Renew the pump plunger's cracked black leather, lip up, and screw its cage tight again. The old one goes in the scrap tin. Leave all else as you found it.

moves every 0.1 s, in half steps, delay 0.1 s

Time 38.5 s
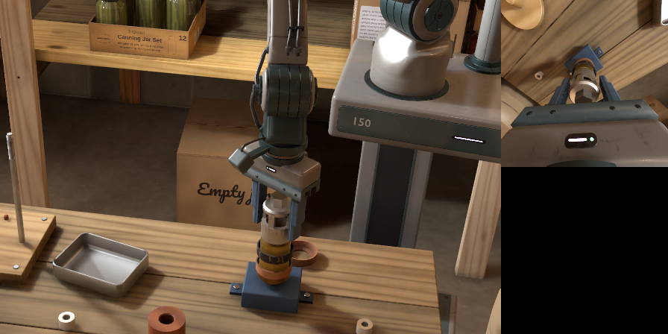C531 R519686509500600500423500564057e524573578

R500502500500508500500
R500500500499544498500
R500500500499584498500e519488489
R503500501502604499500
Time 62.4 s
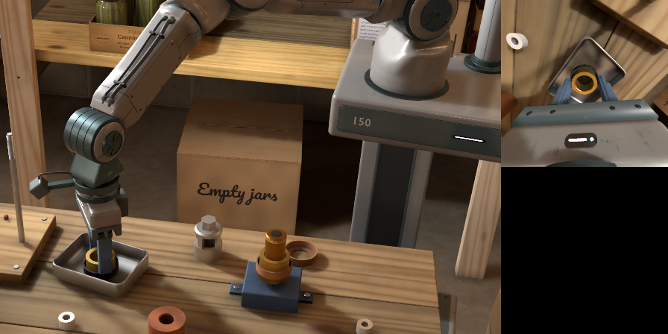C531 R450714519500600501462499592050e501615578

hold
R500502500500500500489
hold
hold
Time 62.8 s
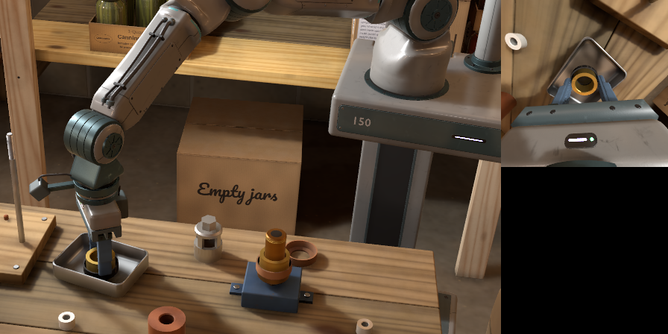C531 R450714519500600501462499592046e501615578

hold
R500488500
R500464500500500500492e499480513
R505434502
R515416504500498500500
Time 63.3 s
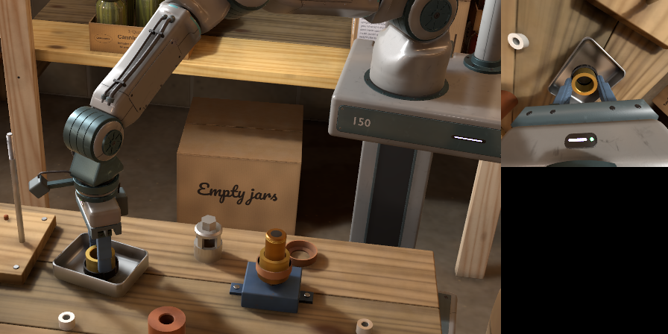C531 R450709519500600501462499592046e501610581

R537420505500496500500
R568438511500496500500
R589456517500494500500
R600468518501492497500
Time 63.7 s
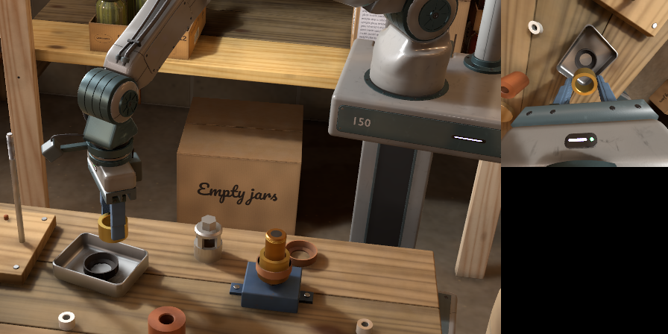C531 R460694521499600500460499591046e506592586

R605480518501492497500
R605488518500494500500
R605494518500492500500
R607498518502492499500
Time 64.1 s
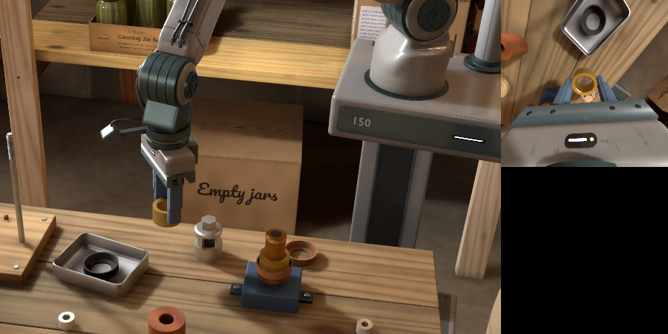C531 R482690525499600500455499589046e514578589

R605502518501492497500
R605506518499492498500
R606510520500492500500
R605514518500492500500
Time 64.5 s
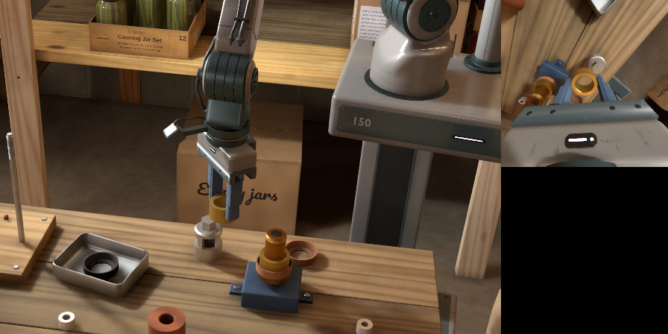C531 R505691529500600500449500586046e522569588

R602520517500492500500
R599528519502494499500
R584534517502494499500
R560538510
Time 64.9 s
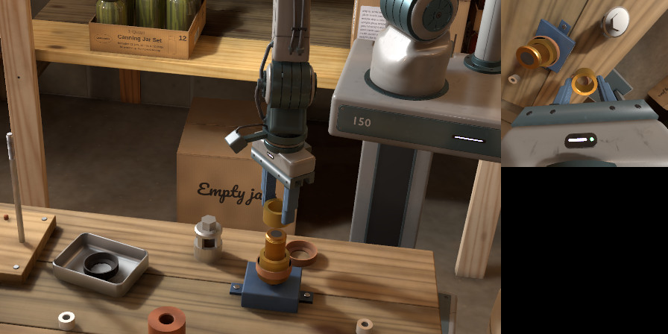C531 R526696533499600501445499583046e530565582

R531530506
R512514503
hold
hold
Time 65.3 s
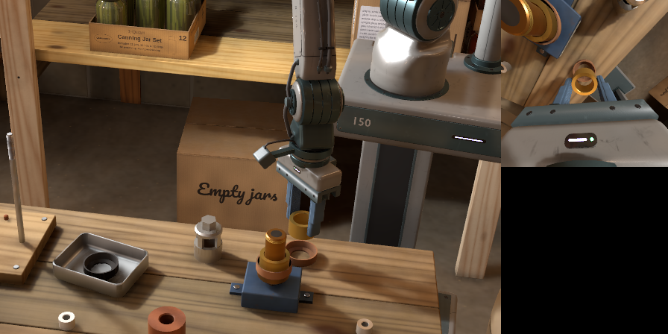C531 R532702534500600501444499583046e531566578

hold
R497518499
R497536499
R499546498
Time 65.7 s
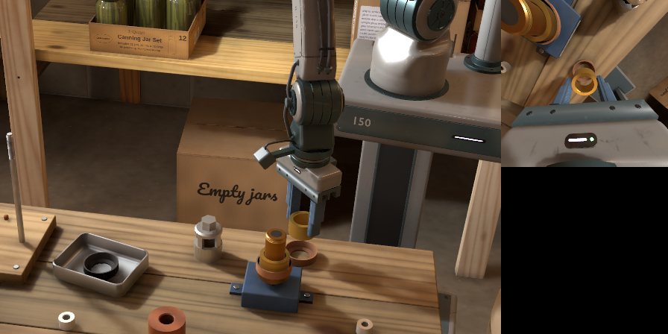C531 R532704534500600501444499583046e530569575

R500546500
R500538500
R500526500
R500512500
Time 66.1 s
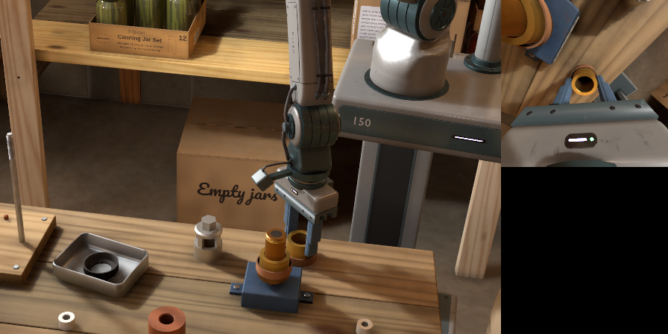C531 R532713534500600501444499583046e529574569

hold
hold
hold
hold
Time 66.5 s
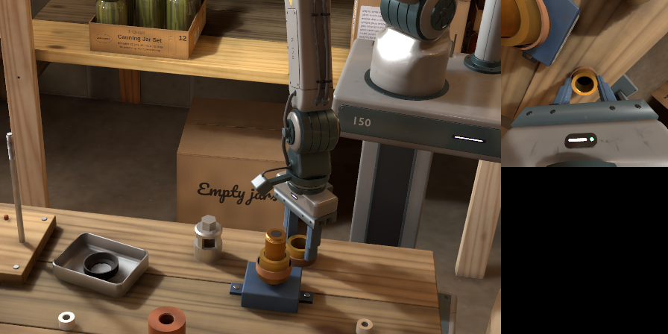C531 R532714534500600501444499583046e529574569

R500500500500500500528
hold
hold
hold
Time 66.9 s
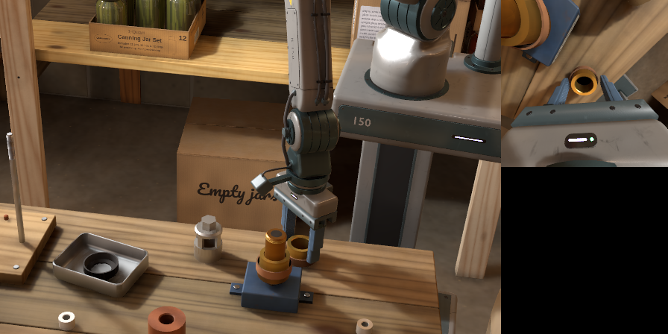C531 R532714534500600501444499583074e529574569

R500502500
R501512502
R503520501
R501516502
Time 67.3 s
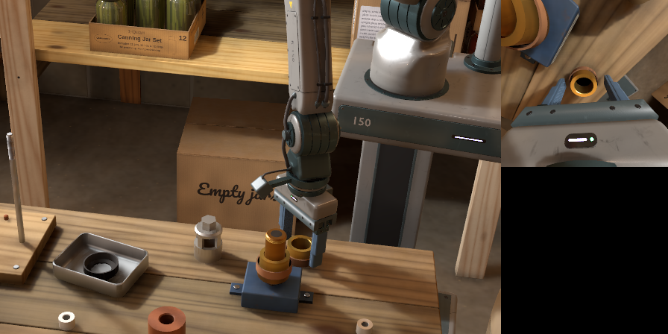C531 R532716534500600501444499583074e530576567

hold
hold
hold
R502500499500500500477
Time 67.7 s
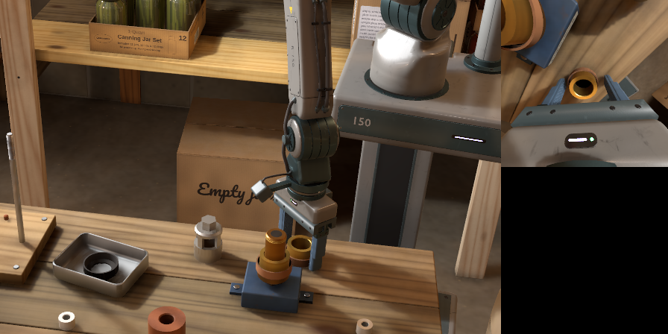C531 R532717534500600501444499583074e530576566

hold
hold
hold
R498494501
R497472499
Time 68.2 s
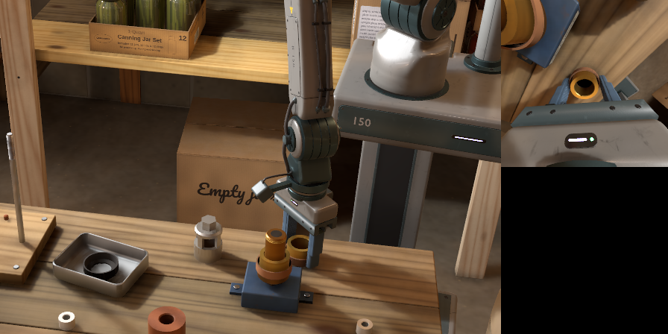C531 R532717534500600501444499583056e530576567

R498444495500502500500
R495418489500506500500
R488404479500508500500
R483400468500508500500
